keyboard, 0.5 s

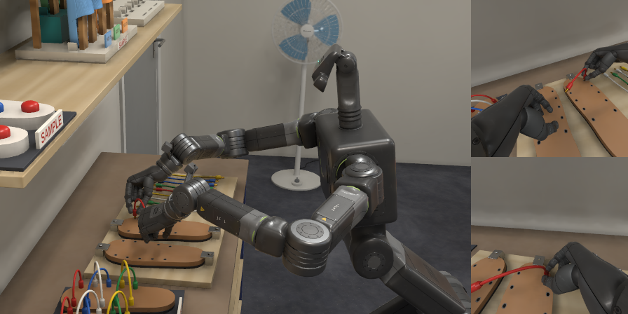R -258 845 1712, -14 81 -57, -97 0 24, 1, tips 15 35 125, 16 58 125, 7 44 64, -10 42 57, -22 41 52. L -174 826 1534, 5 88 46, 99 0 -10, 10, tips 15 -29 125, 15 -64 126, 6 -44 75, -10 -41 66, -22 -39 59. Base. Camera 911, 1 37 93, 100 -3 0

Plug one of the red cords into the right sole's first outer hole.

R> f6 x1 thumb 1 3 -1
